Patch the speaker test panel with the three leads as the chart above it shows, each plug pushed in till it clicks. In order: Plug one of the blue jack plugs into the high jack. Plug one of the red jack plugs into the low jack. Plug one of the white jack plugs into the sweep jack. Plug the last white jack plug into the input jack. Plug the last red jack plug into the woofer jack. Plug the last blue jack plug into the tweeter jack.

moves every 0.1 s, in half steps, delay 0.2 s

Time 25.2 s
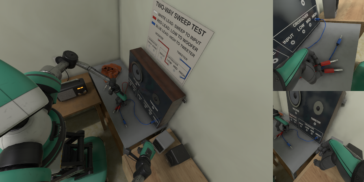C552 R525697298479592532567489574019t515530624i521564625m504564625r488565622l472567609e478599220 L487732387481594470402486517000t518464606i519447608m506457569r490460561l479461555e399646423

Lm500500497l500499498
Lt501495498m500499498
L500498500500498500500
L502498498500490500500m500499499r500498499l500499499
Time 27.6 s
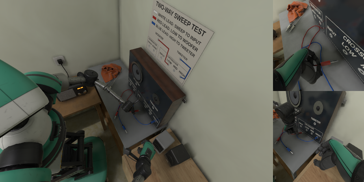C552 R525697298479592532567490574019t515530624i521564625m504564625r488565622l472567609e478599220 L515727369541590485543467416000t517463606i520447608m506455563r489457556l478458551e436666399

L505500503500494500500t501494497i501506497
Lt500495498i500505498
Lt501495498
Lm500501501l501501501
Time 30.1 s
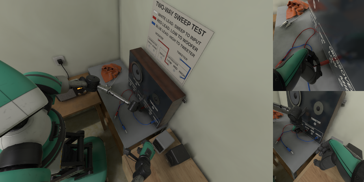C552 R524697298479592533567489574019t515530624i521564625m504564625r488565622l472567609e478599220 L529725375554584495545465418000t517463606i520446609m506455563r490457556l478459551e439670393

L514496508
hold
hold
L507496503t502491496m500500501
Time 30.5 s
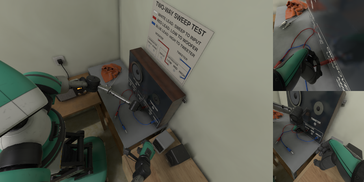C552 R524697298479592533567489574019t515530624i521564625m504564625r488565622l472567609e478599220 L530725376554584495545465418000t517463606i520446608m506455563r490457556l478458551e440670392

L500496500t501496498i500503497m500501504r500501502l500501501
L498498498t501504501i499494499m500502507r500502506l501501504
L498496498t501508501i499490499m500501507l501503508
L494492499t501508501i498490500m500500506r500501504
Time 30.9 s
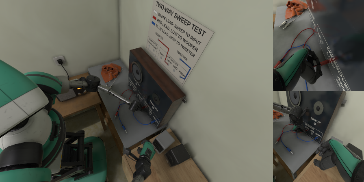C552 R525697298479592532567489574019t515530624i521564625m504564625r488565622l472567609e478599220 L530725375555583495545465418000t517463606i519445608m506455565r490458557l478458551e440670392

L490486500500502500500i499494500m500500505r500500502
L482478499502510502500i499498500r500500502
L471470499502520502500r500500502l500500501e476484535
L460466505502534502500t500500499i500501500m500500501r500500502e459478554
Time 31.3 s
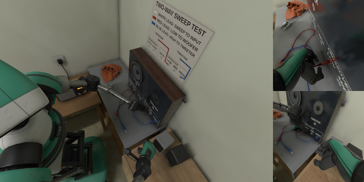C552 R525697298479592532567489574019t515530624i521564625m504564625r488565622l472567609e478599220 L529723375555583494544465417010t518471607i518435608m506456573r490459563l478461559e439670393

L454466513503548504500r500500502e443472566
L448478528505564505500e426470573
L451488544507572505500r500501501l501500500e412462573
L450502558507576505500e403454569
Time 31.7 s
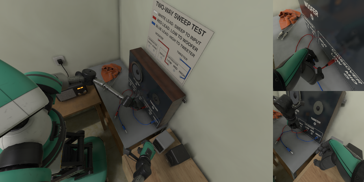C552 R525697298479592532567489574019t515530624i521564625m504564625r488565622l472567609e478599220 L520717376550585482521468408010t518471606i518436608m506457574r490459565l478461559e431666403

L449504566507576503500
L443506576506574501500
L439506585506570499500
L432506594508564499500
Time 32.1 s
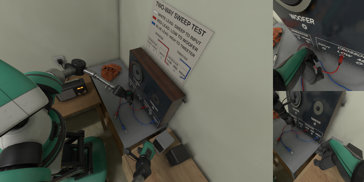C552 R525697298479592532567489574019t515530624i521564625m504564625r488565622l472567609e478599220 L509718388533587464472473408010t518471606i518436608m506457574r490460566l479461559e413657417

L427510597508560499500
L426510595506558499500
L430510592504556497500
L433508590506554497500
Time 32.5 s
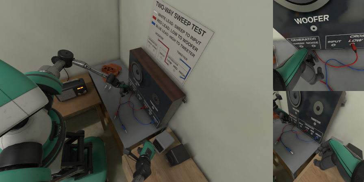C552 R525697298479592532567489574019t515530624i521564625m504564625r488565622l472567609e478599220 L495720406515589458434477428010t518471606i518436608m506457574r490460566l479461559e393645424

L437508585506550497500
L440508580506552497500
L445508573506554497500
L447506567505560495500
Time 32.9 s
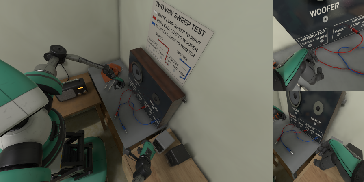C552 R525697298479592532567489574019t515530624i521564625m504564625r488565622l472567609e478599220 L481722424501590457412480456010t518471606i518436608m506457574r490460566l479461559e383638424

L450506560503568495500
L454506557503574493500
L459506552503572493500
L463506543503562493500
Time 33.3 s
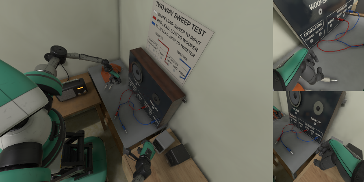C552 R525697298479592532567489574019t515530624i521564625m504564625r488565622l472567609e478599220 L470723438486592463401484497010t518471606i518436608m506457574r490460566l479461559e384638424

L473504529503546495500
L483502519502530498500
L491500508502516500500
hold
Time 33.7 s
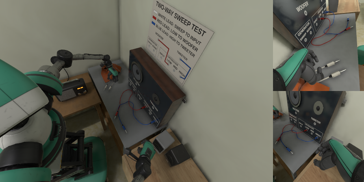C552 R525697298479592532567489574019t515530624i521564625m504564625r488565622l472567609e478599220 L463724447478593472407488535010t518471606i518436608m506457574r490460566l479461559e391645424

hold
hold
L499510494500496500500
L497522484500492500500
L493540475500490500500
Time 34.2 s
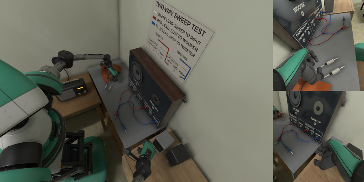C552 R525697298479592532567489574019t515530624i521564625m504564625r488565622l472567609e478599220 L462724447476593473409488539010t518471606i518436608m506457574r490460566l479461559e393646423

L493550471500488500500
L494550477500490500500
L496540489t499498500i500503500
L499528496t500495500i501505500e508504499
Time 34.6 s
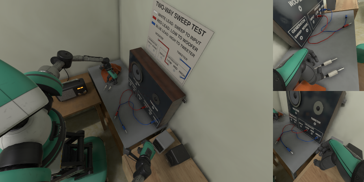C552 R525697298479592532567489574019t515530624i521564625m504564625r488565622l472567609e478599220 L461733442478593472406488532010t518471606i518436608m506457574r490460566l479461559e390647423

L500518498
Li500505500
Lt500498500i500504500
L498502500i500504501
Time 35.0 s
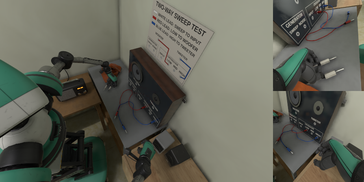C552 R525697298479592532567490574019t515530624i521564625m504564625r488565622l472567609e478599220 L461738441479593471406488531004t518467606i519440607m506457574r490460566l479461559e392648423

Lt500498501i501504501
Lt500497500i501504501
Lt500497500i500502500
L498502498500498500500t500498498i500502499
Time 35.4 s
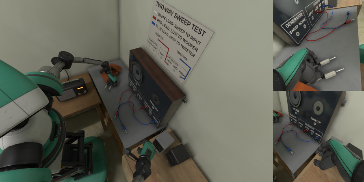C552 R525697298479592532567489574019t515530624i521564625m504564625r488565622l472567609e478599220 L461738441479593471406488531000t518465606i519445608m506457574r490460566l479461559e392648423

L498498498t501494497i501506497m500500497r500499498l500500498
L498492500500494502500t501491495i502509495r500500497
L500480500500482502500t501492496i501508496m500500497l501500497
L502468498500468502500t500495497i499505497m500500497r500500497
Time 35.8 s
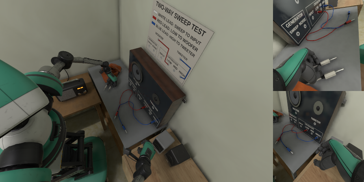C552 R525697298479592532567489574019t515530624i521564625m504564625r488565622l472567609e478599220 L461738441479594471405488530000t518464606i519446608m506456574r490460565l479461559e391648423

L507464495499450504500t501496498i498504498m500500497r500500497l501499497
L512466490497436505500t501495498m500500497
L515476485495428505500t501494497i501505497m500500497r500500497l500500498
L519484482495426507500t501492496i501506496m500500497l500500498
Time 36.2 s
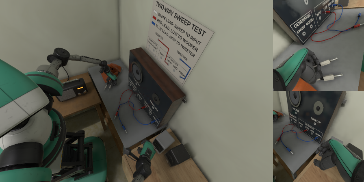C552 R525697298479592532567489574019t515530624i521564625m504564625r488565622l472567609e478599220 L461733441484593467401486509000t517464606i519448607m506456569r490460562l479461556e385642424

L519492482495430507500t501491496i501507496m500500497r500499497l500500498
L517492485495438505500t502490495i502508495m500500497l500499498
L517494485494444503500i502509495
L515494485494444503500m500499498r500499499l500499499
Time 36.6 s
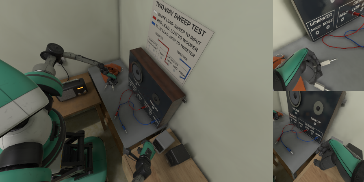C552 R525697298479592532567489574019t515530624i521564625m504564625r488565622l472567609e478599220 L465729437498592460410481461000t517463606i519447608m507456566r490460559l479460553e378634424

L517494483495444505500l500499499
L515494483495444505500t502490495r500499499
L517494483495438505500
L521494480495428505500
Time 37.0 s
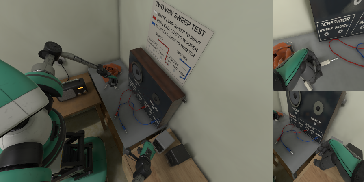C552 R525697298479592532567489574019t515530624i521564625m504564625r488565622l472567609e478599220 L469728434511590459432476430000t517463606i519448608m507455563r490458557l478459551e377632423

L524492477495420505500r499499499
L526492475495414507500
L529492478493414507500
L531496482493416505500
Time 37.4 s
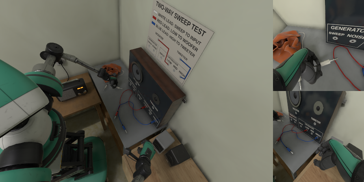C552 R525697298479592532567489574019t515530624i521564625m504564625r488565622l472567609e478599220 L474727429529590466480471406000t517463607i519448608m507455563r490458556l478459551e381637424

L535502491493422505500
L536506499493432503500e564550492
L531508504494448503500e555536492
L523506506496466501500
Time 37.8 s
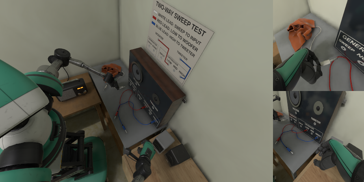C552 R525697298479592532567489574019t515530624i521564625m504564625r488565622l472567609e478599220 L481726427540590480528468410000t517463607i519448608m507455563r490457556l478459551e389645424

L513506504498480500500t501493496i501506496
L507500505500490500500t501495498i501504498
hold
hold
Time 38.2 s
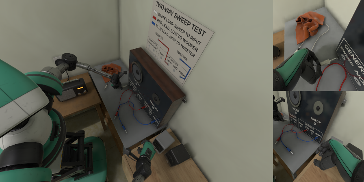C552 R525697298479592532567489574019t515530624i521564625m504564625r488565622l472567609e478599220 L486727428543590489552466422000t517463607i519448608m507455563r490457556l478459551e398651422

Lr500500501
hold
hold
L504502499498498500500
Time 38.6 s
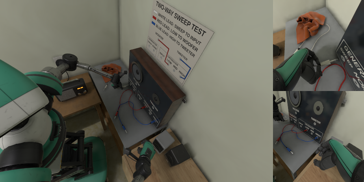C552 R525697298479592532567489574019t515530624i521564625m504564625r488565622l472567609e478599220 L486727429543590490553466423000t517463607i520447608m507455563r490457556l478459551e398651422

L508504500
L513502504
L515500505
L516498507
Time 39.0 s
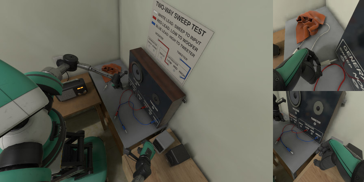C552 R525697298479592532567489574019t515530624i521564625m504564625r488565622l472567609e478599220 L487728429543590490554465423000t517463607i520447608m507455563r490457557l478459551e399652422

L516498507
L513494506503502495500
L511490502506502491500
L509488502510504486500
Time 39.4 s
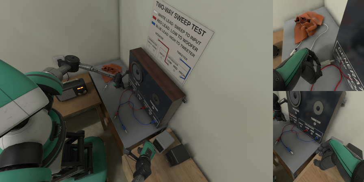C552 R525697298479592532567489574019t515530624i521564625m504564625r488565622l472567609e478599220 L491728430543590490554465423000t517463607i520447608m507455563r490457557l478459551e402653421

L511490502511506484500
L513494504509506484500
L516498507508504488500
L520498510t501494497
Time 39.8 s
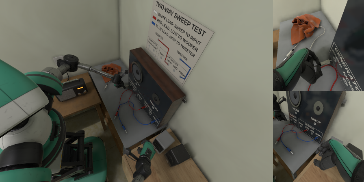C552 R525697298479592532567489574019t515530624i521564625m504564625r488565622l472567609e478599220 L493726431551586494548466419000t517463607i519447609m507455563r490457557l478459551e400652422

L525498512t502493497i501507496r500500499
L525498512500500498500t502492496i501508495
L527496513i501509495
L527498515t503491495i502510494
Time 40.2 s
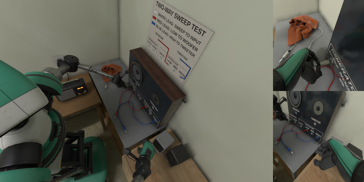C552 R525697298479592532567489574019t515530624i521564625m504564625r488565622l472567609e478599220 L495726432554584495546466418000t516463606i519446609m507455563r490457556l478459551e400653421

L523500512t503490495i502511494r500499500
L516498507
hold
hold
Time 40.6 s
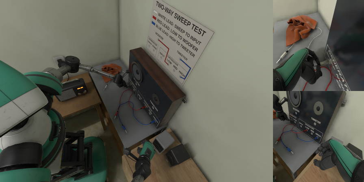C552 R524697298479592533567489574019t515530624i521564625m504564625r488565622l472567609e478599220 L498726434554584495546466418000t517463606i520446609m507455563r490457556l478459551e402654421

hold
L509496502t501491496i500510494m500500501
L502496500t501497498i499503496m500501505r500502503l500500503
L500496498t500504500i498495498m500499507r500502507l501502507
L499496496t500508502i498490499m500501509r500502508l500501505
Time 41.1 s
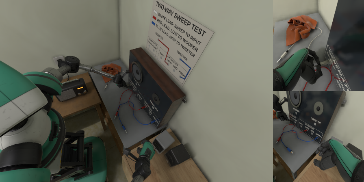C552 R524697298479592533567489574019t515530624i521564625m504564625r488565622l472567609e478599220 L497726434555584495546465418000t517463606i521446609m507455563r490457556l478459551e402654421

L495494497t500509503i498490500m500501507l500501503
L489488498500502502500t500505500r500501503l500500502
L482476499500508502500i499498500
L473468497501518504500t501499499r500500501
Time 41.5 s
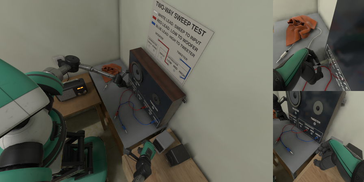C552 R525697298479592532567490574019t515530624i521564625m504564625r488565622l472567609e478599220 L498725433555583495545465418008t517470608i519437608m507456573r490459564l478460557e401653421

L463466497501534506500i500501500r500500501l501500501
L459468498503550507500t500499500
L462476503506562509500
L467486506506572509500l500501501
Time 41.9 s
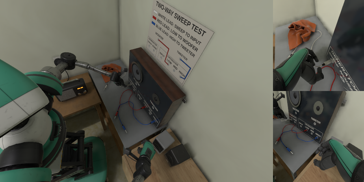C552 R525697298479592532567490574019t515530624i521564625m504564625r488565622l472567609e478599220 L492720432552585489536467413009t518470607i518435608m507457574r490460566l478460558e395648423

L468498512508576511500
L468502516510578508500
L463506519512580508500
L457508522513580506500
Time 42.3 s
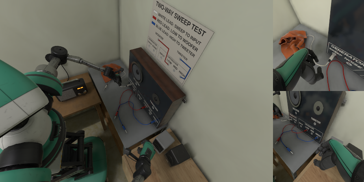C552 R525697298479592532567489574019t515530624i521564625m504564625r488565622l472567609e478599220 L484717433536589472493472404009t517470607i518436608m507457574r490460566l479461559e384638424

L450510526513578504500
L446510526513576502500
L446508524512574500500
L449510522512570500500
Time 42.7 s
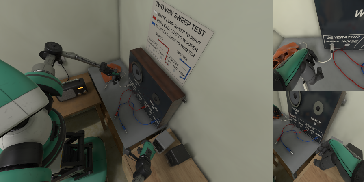C552 R525697298479592532567489574019t515530624i521564625m504564625r488565622l472567609e478599220 L475719437514593465444478420009t517470607i518436608m507457574r490460566l479461560e378632424

L453508521514568497500
L457508518512568498500
L460506516511570496500
L465508511511576494500
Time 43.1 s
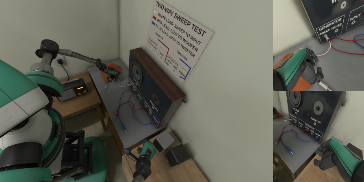C552 R525697298479592532567489574019t515530624i521564625m504564625r488565622l472567609e478599220 L464721442498595470412484455009t517470607i518436608m507457574r490460566l479461560e374628423

L469506510511576492500
L475504509509570492500
L481504506507560493500
L484504503505542495500
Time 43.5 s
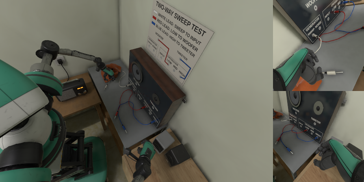C552 R525697298479592532567489574019t515530624i521564625m504564625r488565622l472567609e478599220 L456722445489598481401490503009t517470607i518436608m507457574r490460566l479461560e375630423

L490502502504526497500
L494500503502512500500
hold
hold
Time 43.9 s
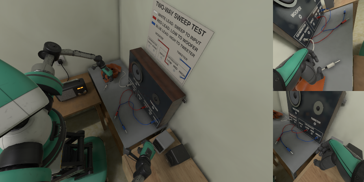C552 R525697298479592532567489574019t515530624i521564625m504564625r488565622l472567609e478599220 L453723446489599489406493534009t517470607i518436608m507457574r490460566l479461560e377632423

hold
L497512496499498496500
L495526493499496494500
L492544491499492492500
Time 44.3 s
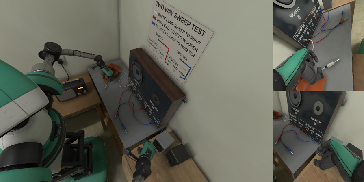C552 R525697298479592532567489574019t515530624i521564625m504564625r488565622l472567609e478599220 L453723447489599489407493535009t517470607i518436608m507457574r490460566l479461560e377633423

L492556489498490490500
L493556493499492492500
L495546497499496496500t500498500i500503500
L498530498t500495500i500505500
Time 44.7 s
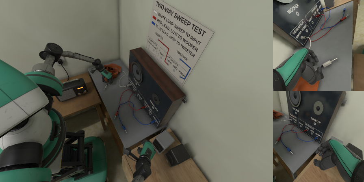C552 R525697298479592532567489574019t515530624i521564625m504564625r488565622l472567609e478599220 L451734445496599487405500530009t517470607i518436608m507457574r490460566l479461560e378635424

L500518498
Li500505500
L500500500i501505500
Lt500499500i501505500
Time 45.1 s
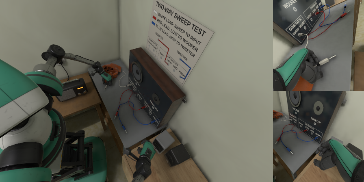C552 R525697298479592532567489574019t515530624i521564625m504564625r488565622l472567609e478599220 L451738445496599487404500529002t517465606i518441608m507457574r490460566l479461560e379637424

Lt500498500i500505500
Lt500497500i500503500
Lt500500499i500502499
Lt501495497i501506496m500500498r500500497l500499498
L500500498t501491495i502510494m500500497l501500497
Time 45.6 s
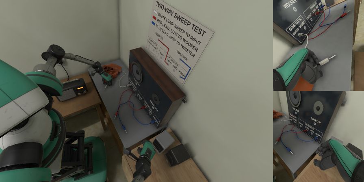C552 R525697298479592532567489574019t515530624i521564625m504564625r488565622l472567609e478599220 L451738445496599487404500529000t517464607i519445608m507457574r490460566l479461560e379637424

L499498494m500500497r500500497l501499497
L500494480m500500497r500500497l501499497
L502492465m500500497r500500497
L508492446m500500497r500500497l500500498
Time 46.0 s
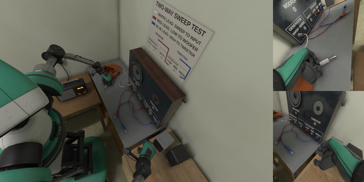C552 R525697298479592532567490574019t515530624i521564625m504564625r488565622l472567609e478599220 L451738444496599487404500529000t517463606i519447607m507457571r490460563l479461557e379637424

L514494434t501491495m500500497r500500497l500500498
L518494434
L520494441i502509495m500500497r500499497l500499498
L516496456
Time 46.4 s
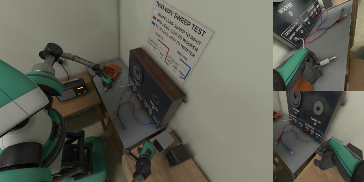C552 R525697298479592532567489574019t515530624i521564625m504564625r488565622l472567609e478599220 L452737434496599487404500529000t517463606i519447607m507457568r490460560l479460554e377634423

L511498472
L506498487m500499498r500499499l500499499
hold
hold
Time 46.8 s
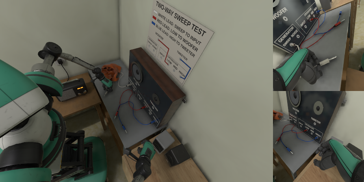C552 R525697298479592532567489574019t515530624i521564625m504564625r488565622l472567609e478599220 L456736425496599487404500529000t517463606i519447607m507457565r490459557l478459552e376633423

Lm500499499r499499499l500500499
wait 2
L503498495
L508496490
L518494476
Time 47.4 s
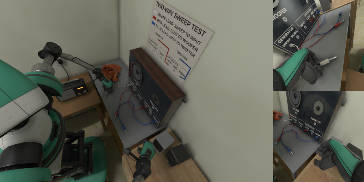C552 R525697298479592532567489574019t515530624i521564625m504564625r488565622l472567609e478599220 L456736424496599487404500529000t517463606i519447607m507455563r490458556l478458551e376633423

L530494464
L543494447500498500500
L552496439498492500500
L548496442498480502500
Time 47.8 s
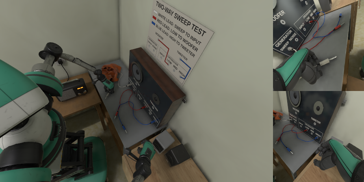C552 R525697298479592532567489574019t515530624i521564625m504564625r488565622l472567609e478599220 L460735419496599487404500529000t517463606i519447607m507455563r490458556l478458551e377633423

L542494453499470504500
L535492467497462505500
L526492477497456505500
L519494484497454507500
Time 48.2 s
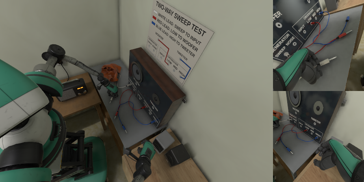C552 R525697298479592532567490574019t515530624i521564625m504564625r488565622l472567609e478599220 L470735408496599485401498515000t517463606i519447607m507455563r490458556l478458551e380637424

L520494486495450507500
L526492485493442507500
L531490482493434507500
L540486476493426505500e537524501
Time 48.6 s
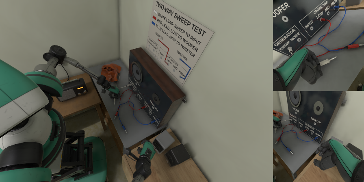C552 R525697298479592532567489574019t515530624i521564625m504564625r488565622l472567609e478599220 L474733404496598481402493482000t517463606i519447607m507455563r490458556l478458551e381638424

L549482468491418506500e551536499
L557480465489414504500
L553486459487414507500
L554484461487414505500
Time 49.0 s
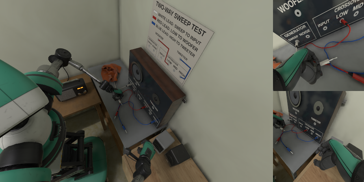C552 R525697298479592532567489574019t515530624i521564625m504564625r488565622l472567609e478599220 L483730399504597475425486435000t517463606i519447607m507455563r490458556l478458551e388643424

L548484465486414503500
L539488470486414501500
L532490474487416498500e571540468
L529494480487418496500e563534468
